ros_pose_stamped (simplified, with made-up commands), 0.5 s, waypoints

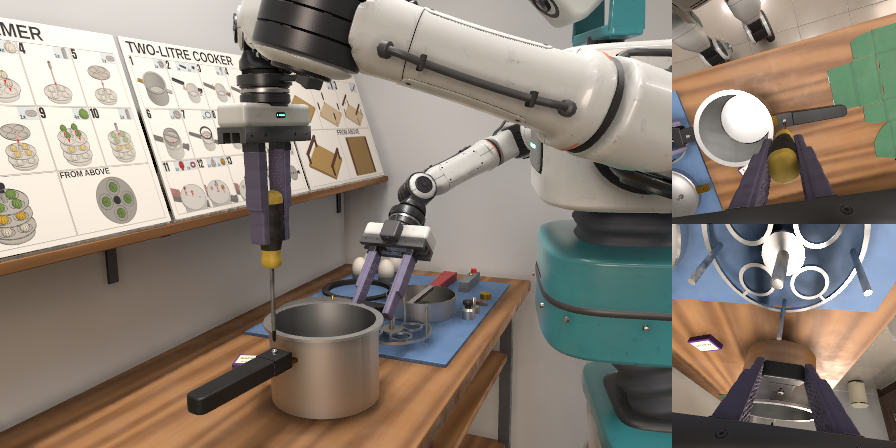R 396 -175 100, 22 67 -71, -95 31 0, 53. L 478 78 277, 0 0 -100, 33 94 0, 29. Base. Camera 194 789 412, 26 -95 -16, -97 -26 -3
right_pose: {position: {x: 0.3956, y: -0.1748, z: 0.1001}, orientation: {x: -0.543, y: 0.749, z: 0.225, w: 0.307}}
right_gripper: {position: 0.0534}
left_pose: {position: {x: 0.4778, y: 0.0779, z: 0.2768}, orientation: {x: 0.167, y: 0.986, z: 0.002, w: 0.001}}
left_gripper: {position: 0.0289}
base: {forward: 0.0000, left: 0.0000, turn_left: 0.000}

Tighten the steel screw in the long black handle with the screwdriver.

right_pose: {position: {x: 0.3952, y: -0.1755, z: 0.1006}, orientation: {x: -0.544, y: 0.748, z: 0.222, w: 0.310}}
right_gripper: {position: 0.0434}
left_pose: {position: {x: 0.4797, y: 0.0780, z: 0.2781}, orientation: {x: -0.388, y: 0.922, z: 0.004, w: -0.001}}
left_gripper: {position: 0.0002}
base: {forward: -0.0003, left: -0.0001, turn_left: 0.000}
